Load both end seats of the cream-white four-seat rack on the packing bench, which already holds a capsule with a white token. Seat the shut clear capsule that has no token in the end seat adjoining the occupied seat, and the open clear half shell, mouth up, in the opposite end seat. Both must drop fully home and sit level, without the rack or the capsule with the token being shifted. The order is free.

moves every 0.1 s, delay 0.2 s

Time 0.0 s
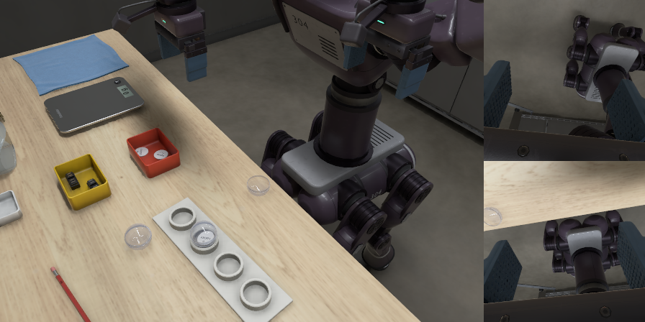C543 R471606423500600500443500582094e433575500 L550591383500600500444500583094e637550382

hold
L497505501
L491513503
L484524506
L478532507
L478532507
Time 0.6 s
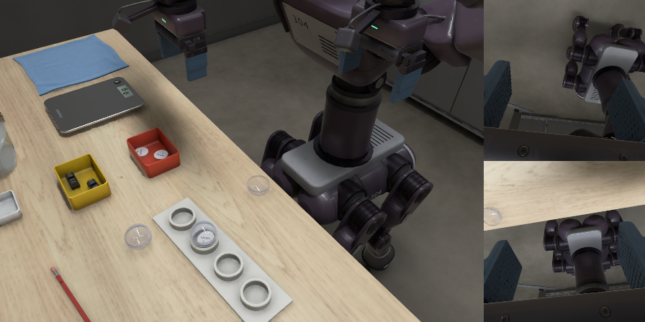C543 R471606423500600499443500582094e433575500 L548594384500600500444500583094e636551380

L482525506e477516475
L487519505e483505488
L489516505e485496496
L488517505e485488501
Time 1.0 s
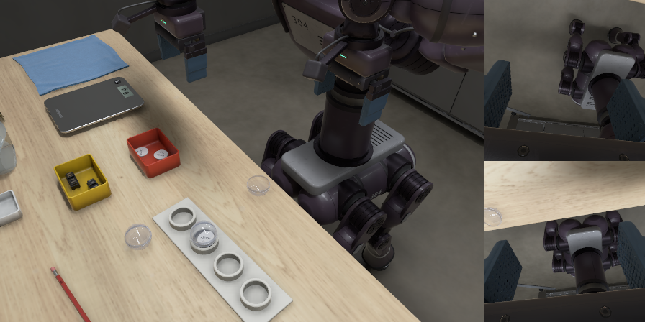C543 R471606423500600500443500582094e433575500 L540606386500600501444499583094e626557368

L486520505500500500500e481480506
L483524506
L480527507
L477531508
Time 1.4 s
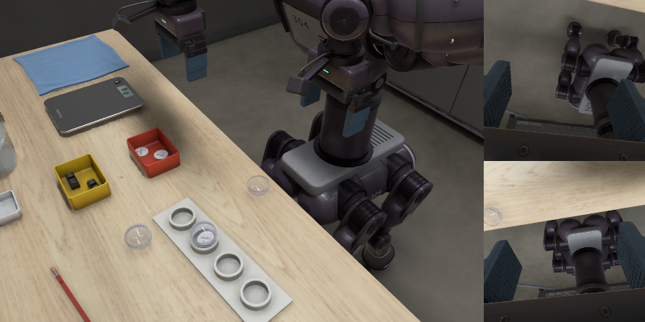C543 R471606423500600500443500582094e433575500 L535614388500600500444500583094e619552368

L475536509
L474540510
L473541509
L474539509499501501500e446501500
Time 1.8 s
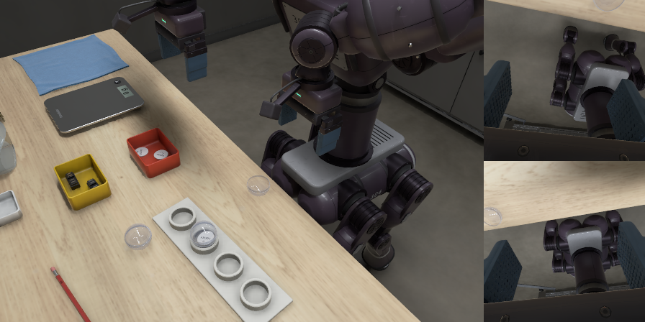C543 R471606423500600500443500582094e433575500 L526627392500600500444500583094e603541373

L478534508e458513491
L482529506500500501500e467520488
L486522504e477518489
L490516503e485515491
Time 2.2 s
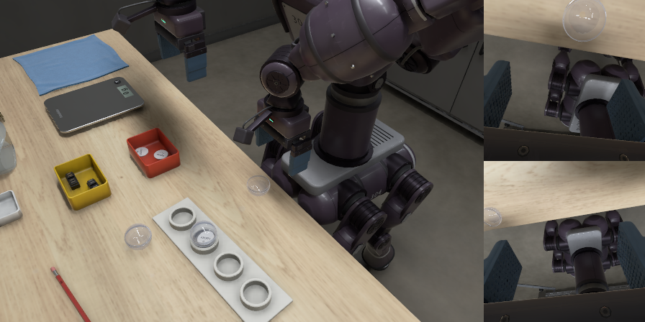C543 R471606423500600500443500582094e433575500 L517642395500600500445500583094e581540373

L494508502e493508495
hold
hold
hold
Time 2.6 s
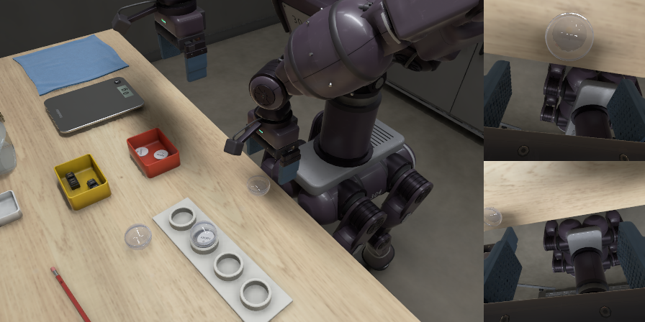C543 R471606423500600500443500582094e433576500 L513648396500600500444500583094e574546369

L496503496500500500476e498508495
L492508493e495515491
L490510492e493514492
R500500500 L491510494e492512494
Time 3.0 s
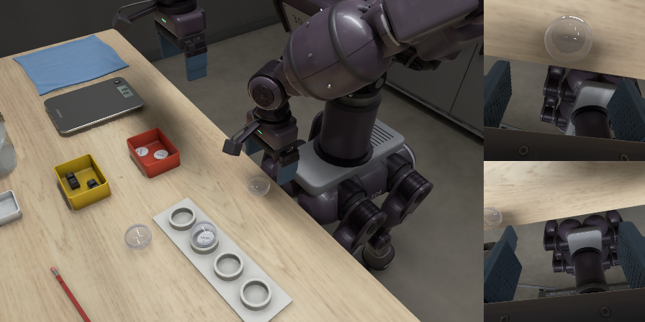C543 R471606423500600499443500582094e433575500 L513648396500600500444500583094e573547369

L492510495e492511495
L494512496e492511496
L495514496e493512495
L496514497e495512494
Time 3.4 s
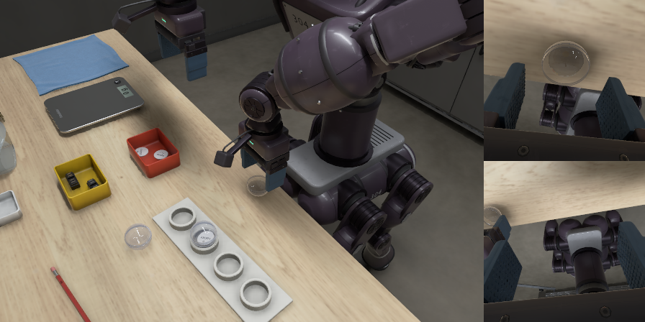C543 R471606423500600499443501582094e433575500 L509653393500600500444500583070e571552366

L498512499e497511494
L499509500e496510496
L499507500e497505498
L499504499
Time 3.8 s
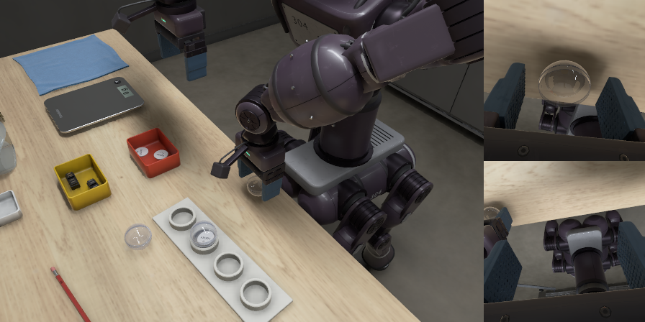C543 R471606423500600499443501582094e433575500 L507658392500600500444500583070e568557364

hold
L501498500500500500472
hold
hold
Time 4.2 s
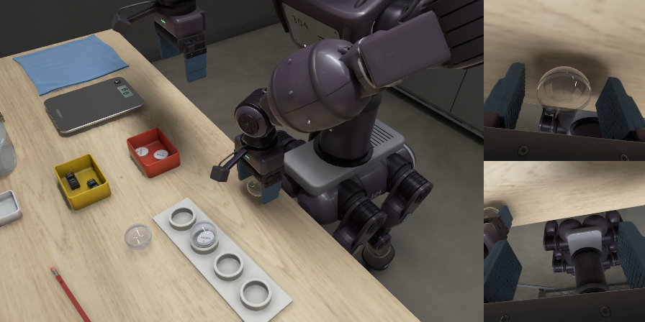C543 R471606423500600500443500582094e433575500 L507659392500600500444500583070e567558363

hold
L500500500
hold
hold
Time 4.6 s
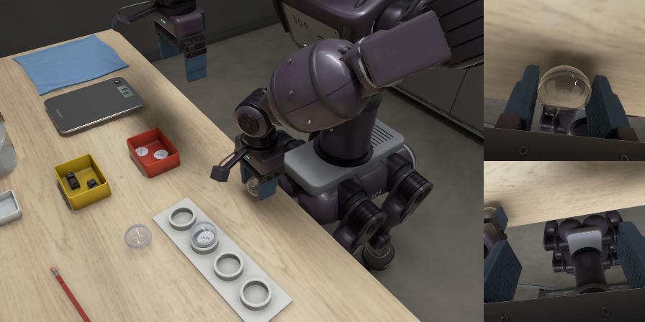C543 R471606423500600500443500582094e433575500 L507659392500600500444500583046e567558363

hold
L500490500e509502496
L500479500e516503494
L500471497e521501494
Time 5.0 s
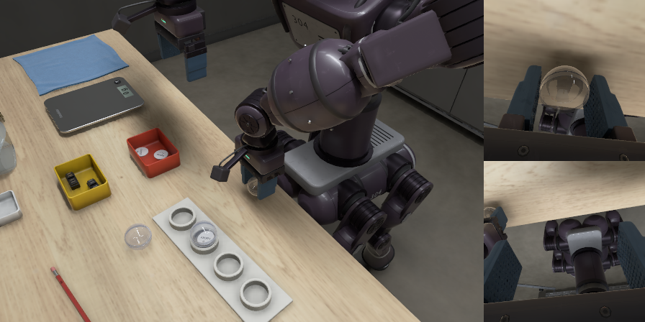C543 R471606423500600500443500582094e433575500 L507659392500600500444500583043e567558363

L500470493e520497497
L500473488e517496499
L499478483
L499484477
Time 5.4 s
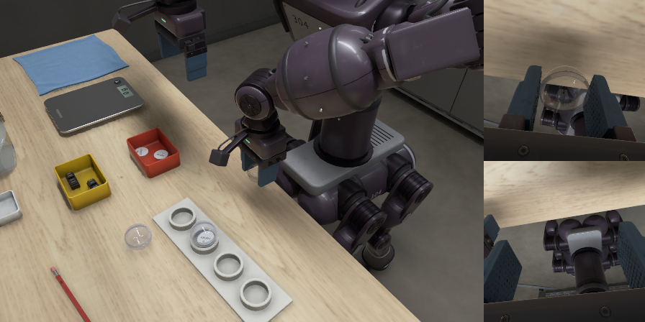C543 R471606423500600499443500582094e433575500 L507647390500600500444500583043e575558361

L498489472501500500500
L499495465
L499499458
L498502451
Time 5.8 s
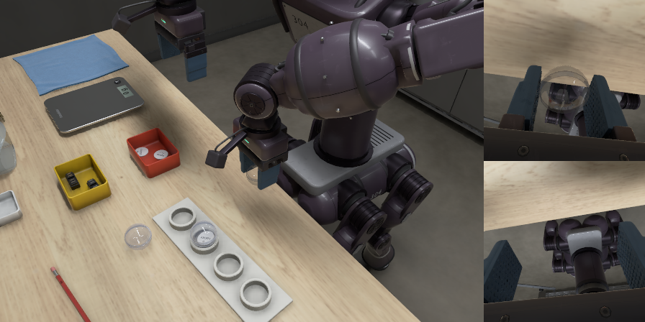C543 R471606423500600499443500582094e433575500 L507641380500600501444499583043e581558360

L497503447
L498503445
L498503445
L497505448
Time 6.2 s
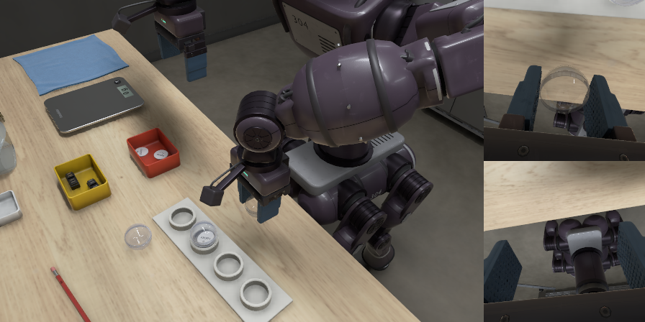C543 R471606423500600499443500582094e433575500 L506642360500600501444499583043e585561358

L497507453e493511496
L498511463
L499514472500500500500
L499516483
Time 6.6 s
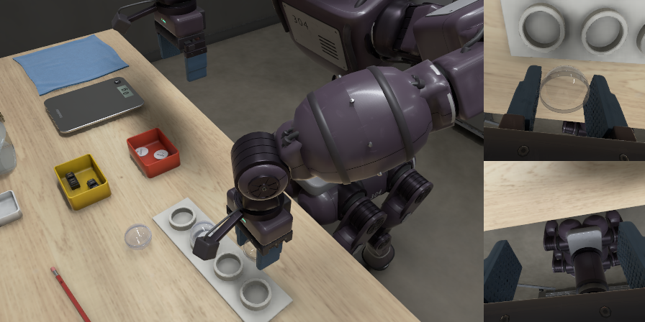C543 R471606423500600499443501582094e433575500 L505645340500600501444500583043e583564357

L499516491
L500511496
hold
hold
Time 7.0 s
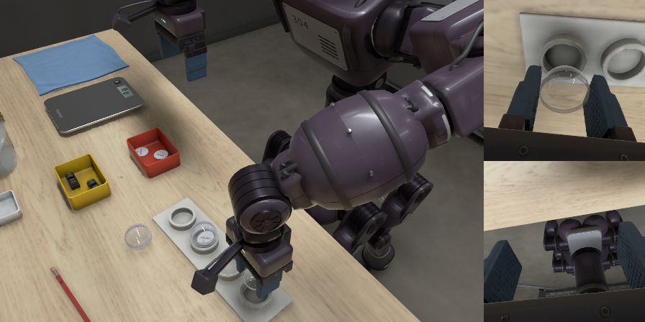C543 R471606423500600499443500582094e433575500 L505651333500600501444500583043e580568356

hold
L499506499
L498512498
L498514498
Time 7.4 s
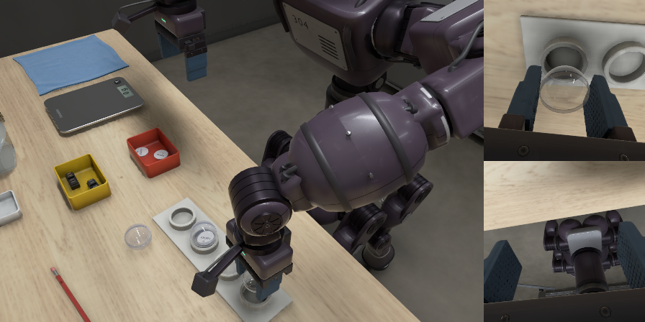C543 R471606423500600499443500582094e433575500 L505651333500600500444500583043e580568356

L498511499
L499508500
L500506500500500500519
hold
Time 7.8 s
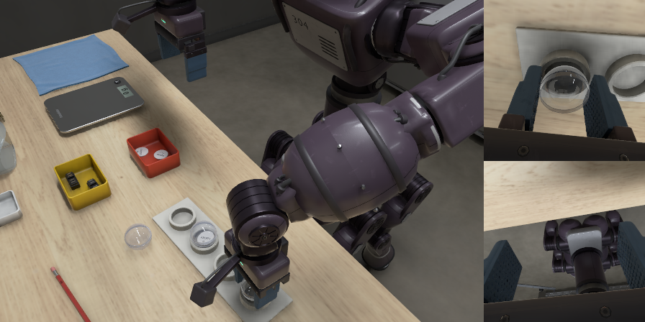C543 R471606423500600499443500582094e433575500 L504656332500600501444500583043e577570356

hold
hold
hold
hold
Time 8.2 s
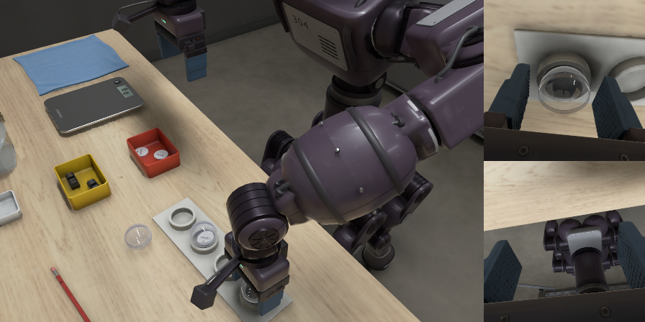C543 R471606423500600500443500582094e433575500 L504657332500600501444500583062e577570356

R498500504 L500490500
R495500508 L500479500500500500523
R491500513 L500468500499499501500
R489500517 L499463501499498501500
R486500520 L497462502499496501500
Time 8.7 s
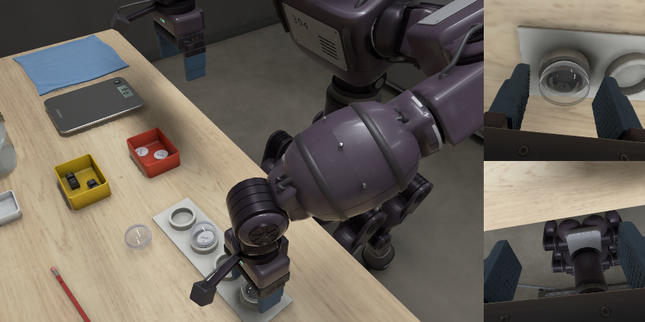C543 R470606424500600500443500582094e432575502 L504654332500600500444500583062e578569356

R485500522 L494464504499495501500
R485500522 L490467507498495502500e504492503
R486500521 L487468510498495502500
R488500518 L483471512498495502500
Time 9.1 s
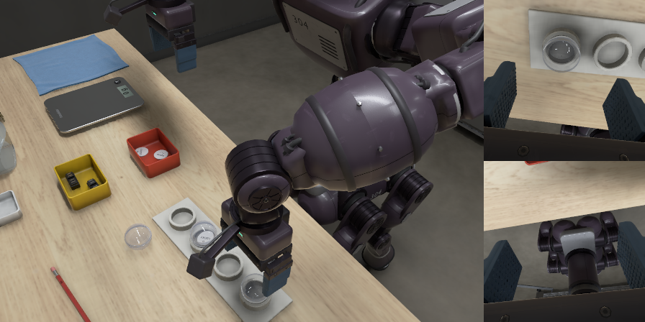C543 R465606432500600499443501582094e429576510 L503639333498600499440500580085e582564357

R490500515 L479472515498495502500
R493500511 L474474518498494502500
R495500508 L470474521498493502500
R497500504 L467473523498493503500
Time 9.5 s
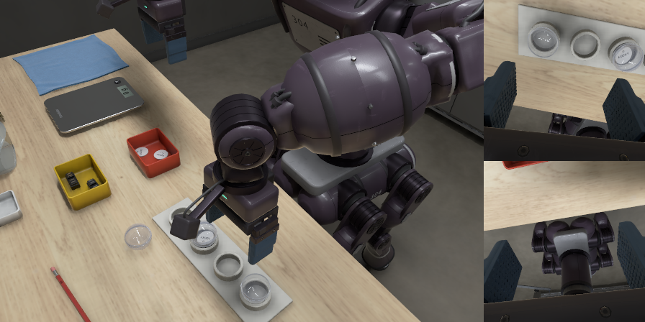C543 R460606439500600499443501582094e427577518 L496626337495600496435500576085e580560359

L467473524498493503500e476490512
L471475521498494503500e479496508
L475480517498495502500e482498507
L481486512498496501500e487503503
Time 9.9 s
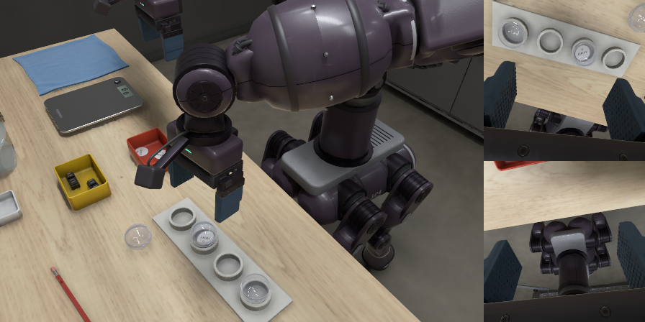C543 R458606442500600499443501582094e426577521 L484615346492599492428500569085e571555364

L486489510499497501500e490509498
L494495505
L498498501
hold
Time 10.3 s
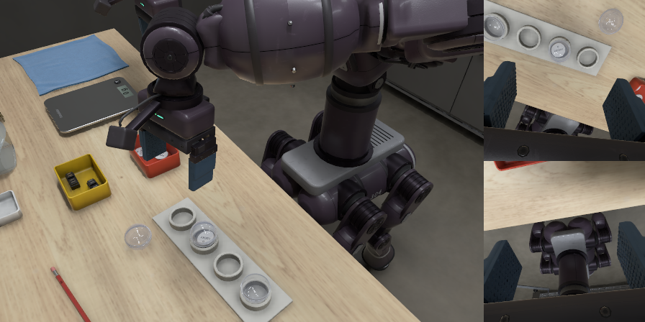C543 R458606442500600499443500582094e426577521 L475609352491599489424500564085e565556365

hold
R500501500 L500501500
R499507499501500499500e496512497 L499508499e498503498
R498516499e489530491 L498517498501500499500e495506497
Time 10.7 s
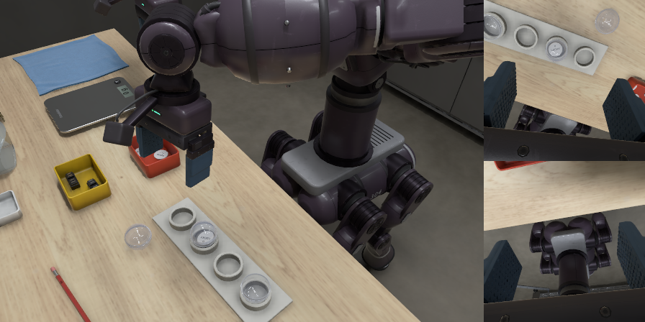C543 R458606441500600499443500582094e426577521 L475608352491599489423500564085e565557365

R497526498501500498500e482547486 L497528498501500498500e493512494
R496531497e480555483 L496533497e495517491
R498531498e482555483 L498532498500500499500e497518490
R502525500500500500500e485546484 L501524500e499517490
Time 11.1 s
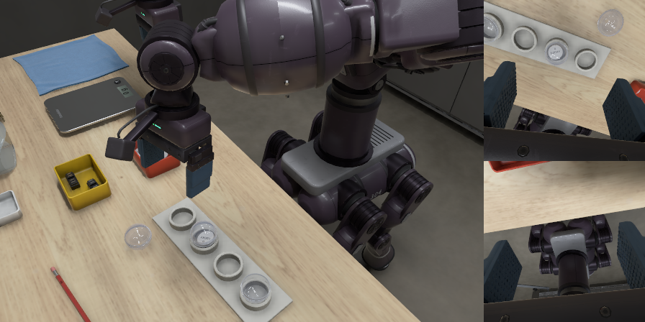C543 R458613441502600501443501582094e422588518 L474615352492599490423500564085e563559364

R502521501e486540485 L502520501e500519490
R500521500e487538484 L500521500e501523488
R500522500e487540483 L500522499e501524487
R501520500e489539482 L501519500e502524488
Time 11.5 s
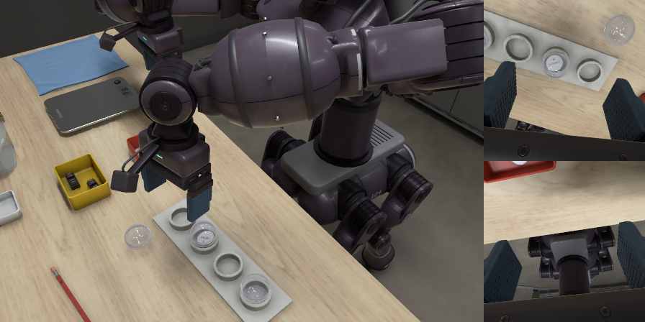C543 R457624441503600501443501582094e416608511 L474627352493599490423501564085e562567360

R502517501500500501500e490534484 L502516501e503523489
R502516501e491526487 L502516501500500501500e503522490
R501516501500500501500e491520490 L501514501499499501500e503521492
R501513501499500501500e491517491 L502511501499500501500e504521493
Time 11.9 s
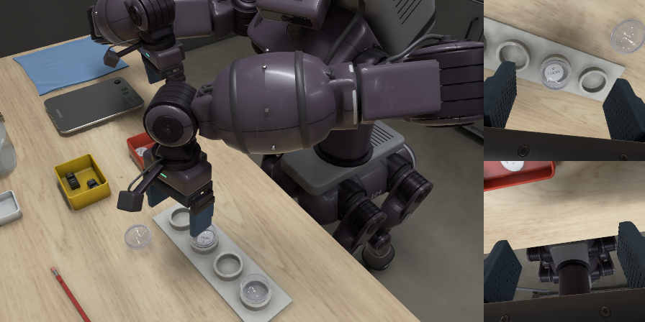C543 R457632441502600501443501582094e411624505 L474635352493599491423501564085e563577354

R501508501e493512491 L502506501499500501500e504517495
R502502501499500501500 L502501501e504508498
R502498501 L501497501e502499501
hold
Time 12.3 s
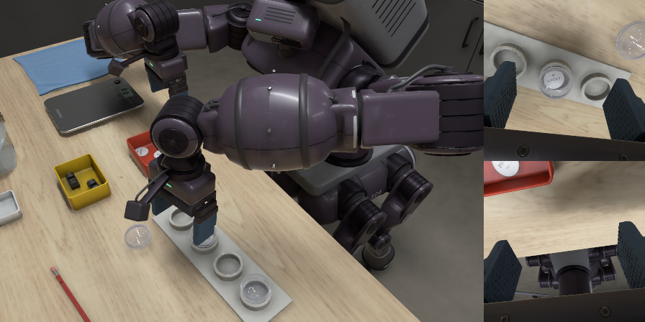C543 R458638441501600500444501583094e407631501 L474640352491599490423500564085e564585351

L500502500500500500500
hold
L498502501500500500509
L492502507
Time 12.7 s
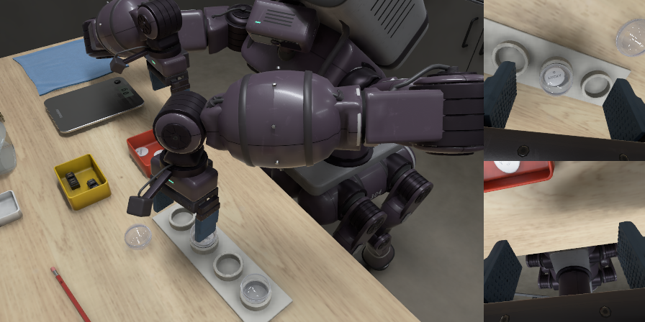C543 R458637441500600499443501582094e407630501 L475639352491599489423500564085e565585352

L483506513
L476511518e473500505
L473512521e469507502
L474514521e470511500
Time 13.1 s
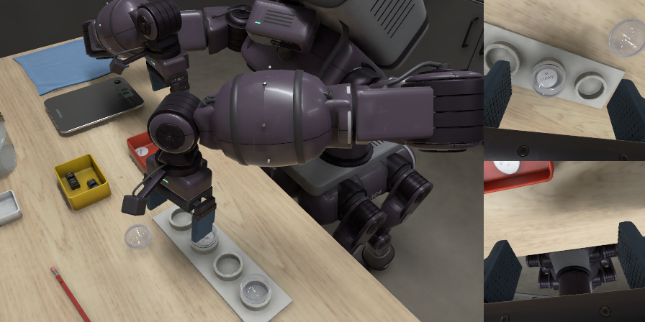C543 R458637441500600499443501582094e407631501 L472640355491599489423500564094e561583353

L476515519e472512500
L482514515e478514498
L487512510e485513497
L493508506e490509498
